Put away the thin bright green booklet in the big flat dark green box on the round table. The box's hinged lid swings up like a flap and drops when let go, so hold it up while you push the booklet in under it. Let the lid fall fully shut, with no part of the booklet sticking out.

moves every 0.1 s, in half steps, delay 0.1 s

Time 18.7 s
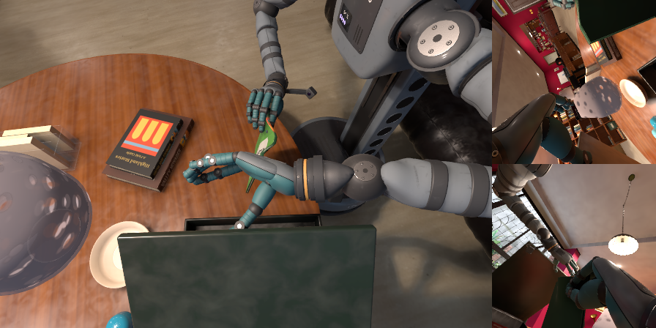C562 R505626340475518405496402482000t520544623i520553626m503552625r487553620l472552609e510623452 L482598284419527447555500416095t516505624i521394624m504394625r487393622l472396602e597569276

Rt499520491i500483493
hold
hold
Ri494483493
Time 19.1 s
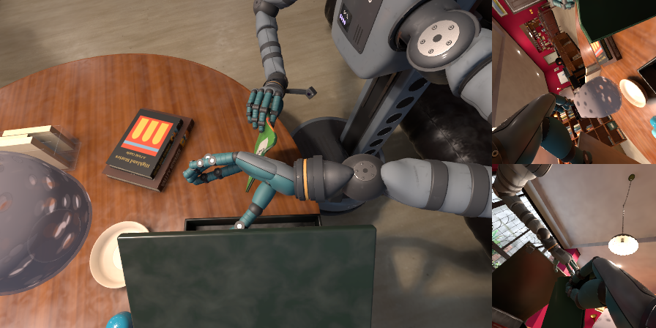C562 R505626340475518405496402482000t520545623i525553626m504551625r487553620l472552609e509623452 L482598284419527447555500416095t516505624i521394624m504394625r487393622l472396602e597569276

Rt498519490i492482492 Lt497503499
hold
Rt498520490i492484493m501494497
Ri493482492
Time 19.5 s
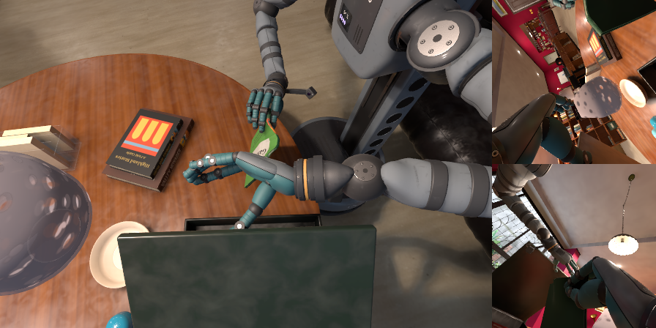C562 R505626340475518405496402482000t520545623i526552626m504551625r487553620l472552609e509623452 L482598284419527447555500416095t516505623i521394624m504394625r487393622l472396602e597569276

Ri493486494
Ri493483492
Ri496480492
hold
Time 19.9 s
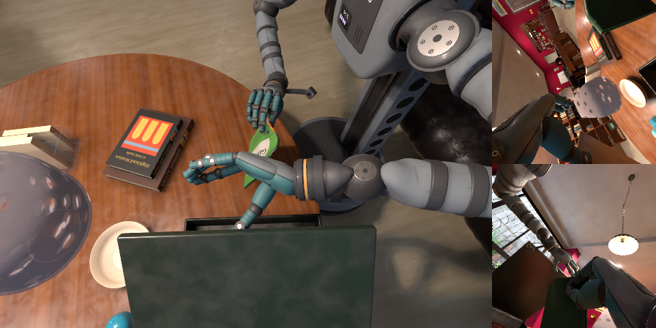C562 R505626340475518405496402482000t520545623i520554627m504551625r487553620l472552609e509623452 L482598284419527447555500416096t516505623i521394624m504394625r487393622l472396602e597569276

hold
hold
hold
hold
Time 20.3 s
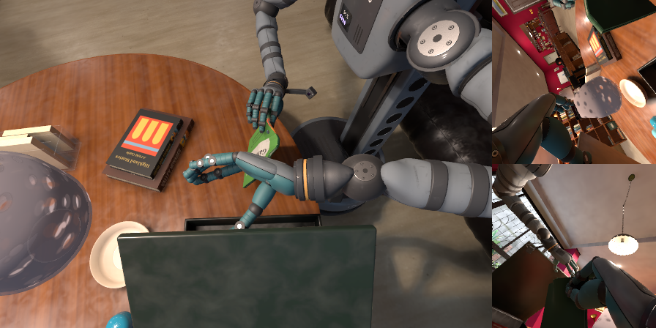C562 R505626340475518405496402482000t520544623i522552626m504550625r487553620l472552609e510623452 L482598284419527447555500416096t516505623i521394624m504394625r487393622l472396602e597569276

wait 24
Lt498503500
hold
hold
hold
hold
hold
hold
hold
hold
hold
hold
hold
hold
hold
hold
hold
hold
Lt499502499
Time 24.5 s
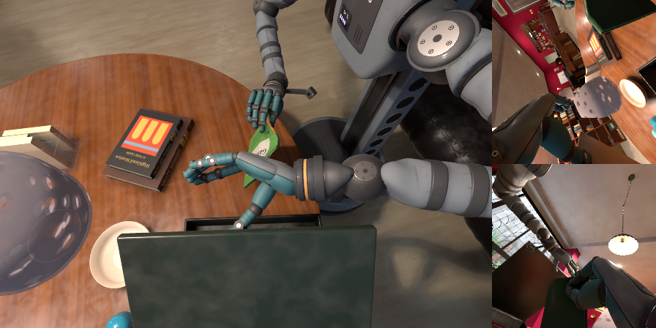C562 R505626340475518405496402482000t520544623i522552626m504550625r487553620l472552609e509623452 L482598284419527447555500416096t516505624i521394624m504394625r487393622l472396602e597569276

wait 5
R502498502500500502500
R504500499501498508500
R506500499502494516500
R510498499503492522500
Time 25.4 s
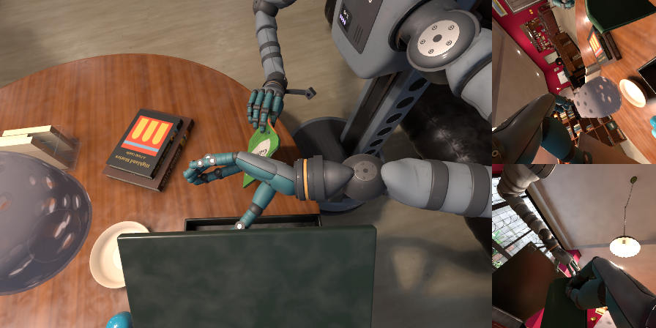C562 R505626340475518405500402481000t520544623i522552626m504550625r487553620l472552609e509622452 L482598284419527447555500416096t516505623i521394624m504394625r487393622l472396602e597569276

R512498498506490527500 Lt498501500
R512498496506490529500
R512498496506490529500
R514498496506490529500
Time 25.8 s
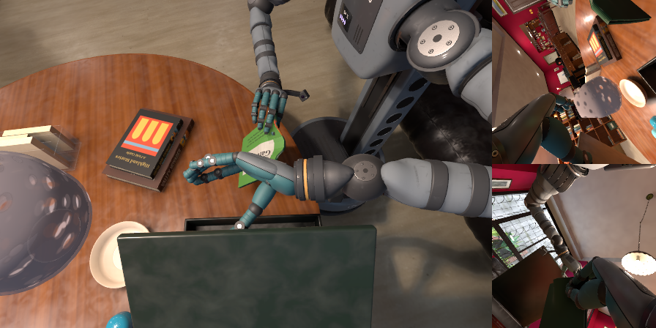C562 R508626339478517404522405478000t520544623i522552626m504550625r487553620l472552609e505619452 L482598284419527447555500416096t516505624i521394624m504394625r487393622l472396602e597569276

R512498496504490532500
R512498496504490532500
R512498496506490529500
R514498496506490529500
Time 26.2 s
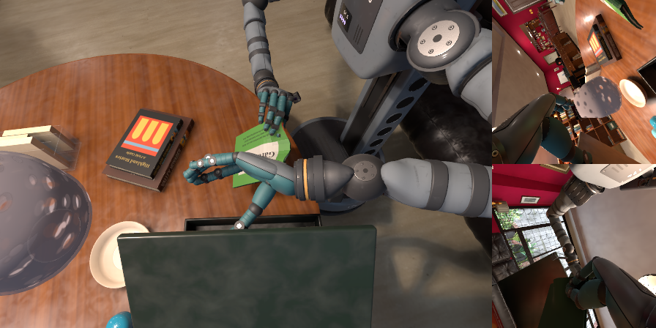C562 R510626337481517403542412477000t520544623i522552626m504550625r487553620l472552609e501614450 L482598284419527447555500416096t516505624i521394624m504394625r487393622l472396602e597569276

R512496496506490529500
R512498498506488529500
R512498498506488529500e476462485
R512498496506490531500e473458482
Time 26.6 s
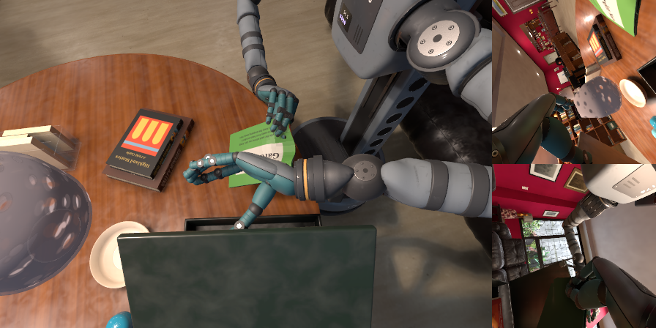C562 R513626336486518403564427477000t520544623i522552626m504550625r487553620l472552609e497608449 L482598284419527447555500416096t516505624i521394624m504394625r487393622l472396602e597569276

R514496496504490530500e477462483
R512498496503492524500e484470486
R508498499505494518500e488476488
R504498501501496510500e493486493
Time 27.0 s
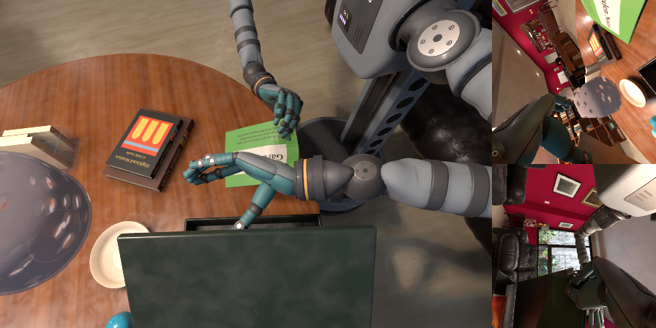C562 R515626335488519403579442479000t520544623i522552626m504550625r487553620l472552609e492600445 L482598284419527447555500416096t516505624i521394624m504394625r487393622l472396602e597569276

R502498502501498504500
Lt497501500
hold
hold
hold
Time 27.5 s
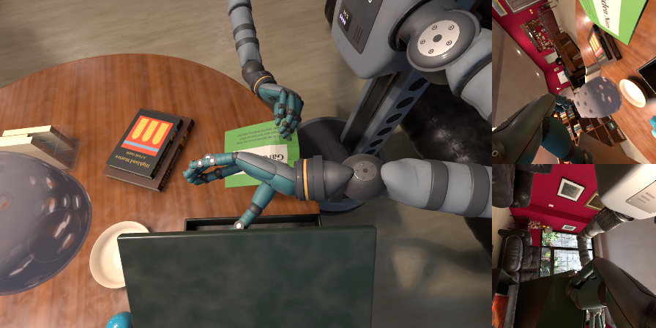C562 R515626335489520403581445479000t520544623i522552626m504550625r487553620l472552609e491598445 L482598284419527447555500416096t516505624i521394624m504394625r487393622l472396602e597569276

hold
Lt497502499
hold
hold
hold
hold
hold
Lt497502499
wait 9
Lt498502499
hold
hold
hold
L502500502
hold
hold
hold
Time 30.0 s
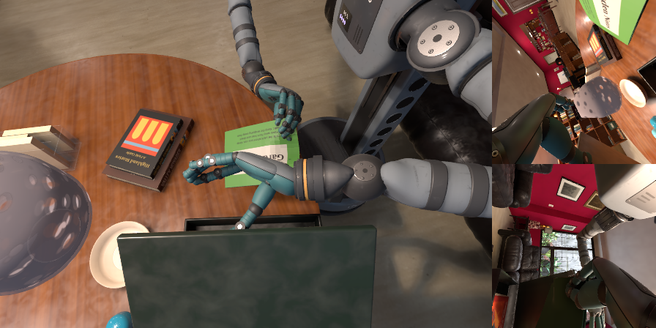C562 R515626335489520403581445479000t520544623i522552626m504550625r487553620l472552609e491598445 L482598284419527447555500416096t516506623i521394624m504394625r487393622l472396602e597569276

hold
R502498502
Re498502500 L502498502e500504500
Re498506502 Le500506502
Re497508505 Le500504502
R500496502e497508505 Le500502502
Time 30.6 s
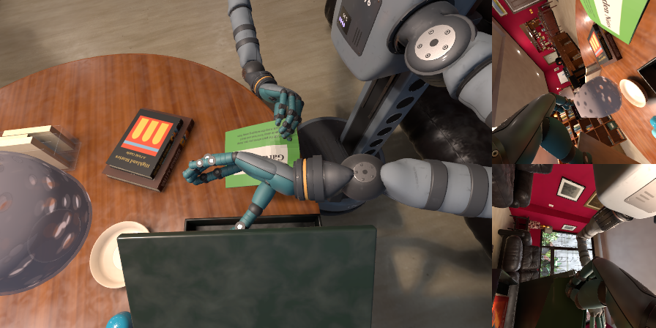C562 R516626335489520403581445479000t520544623i522552626m504550625r487553620l472552609e491599445 L482598284419527447555500416096t516506623i521394624m504394625r487393622l472396602e597570276

R500496502e497512505 Le501502504
Re497514505 Le501502506
Re497516505 L504498499e501500508
Re497516505 Le501498508
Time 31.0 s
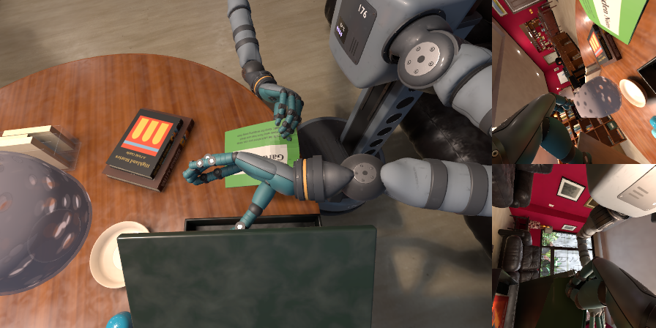C562 R515626335489520403581445479000t520544623i522552626m504550625r487553620l472552609e491602446 L482598284419527447555500416096t516506623i521394624m504394625r487393622l472396602e598570277

Re497516505 L502496502e499498510
Re497518505 Le498498512
Re497518507 Le498496516
Re497518505 Le499494518
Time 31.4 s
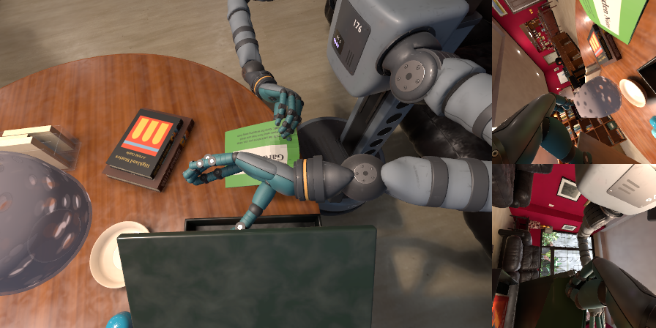C562 R515625335489520403581445479000t520544623i522552626m504550625r487553620l472552609e490606447 L482598284419527447555500416096t516505623i521394624m504394625r487393622l472396602e598570280

Re497518505 Le499496520
Re499518504 Le499496522
Re499518504 Le497496525
Re499518504 Le498496527
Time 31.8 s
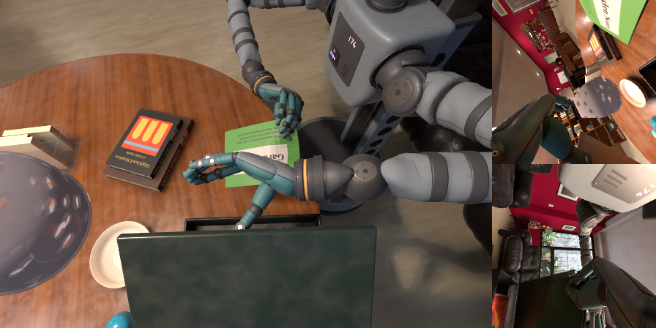C562 R516625335489520403581445479000t520544623i522552626m504550625r487553620l472552609e489610449 L482598284419527447555500416096t516506623i521394624m504394625r487393622l472396602e598569284

Re499518504 Lt497502500e496498529
Re498518502 Le496500529
Re498518502 Le494500531
R502500502e500518502 Le494502531
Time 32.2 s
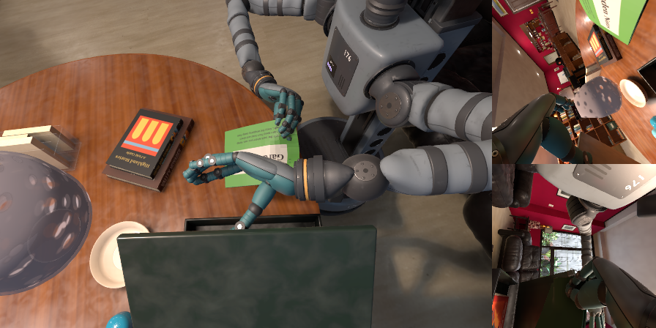C562 R516625335489520403581445479000t520544623i522552626m504550625r487553620l472552609e489614450 L482598284419527448555500416096t516506623i521394624m504394625r487393622l472396602e598569290

Re500516502 Lt497502499e494504531
R500500502e500512502 L502500502e493504525
Re500508502 Le493504519
Re500506500 Le494504515
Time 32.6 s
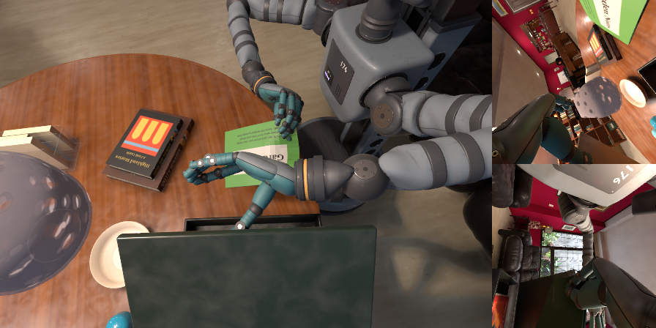C562 R515625335489520403581445479000t520544623i522552626m504550625r487553620l472552609e489618450 L482598284419527447555500416096t516506623i521394624m504394625r487393622l472396602e598570297

hold
Re500504500 Le495504507
R502502502
hold
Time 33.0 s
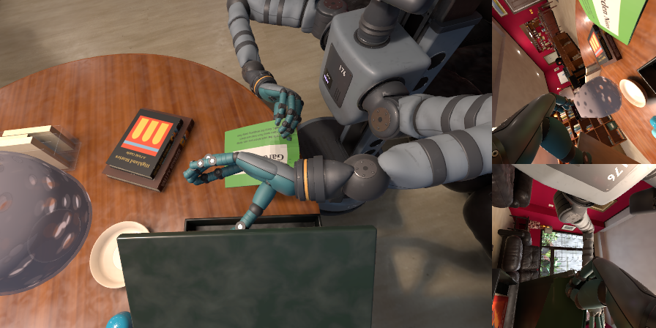C562 R516626335489520403581445479000t520544623i522552626m504550625r487553620l472552609e489619450 L482598284419527447555500416096t515506623i521394624m504394625r487393622l472396602e598571300

hold
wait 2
R500498502
R501500494
R501502478 Lt498502500
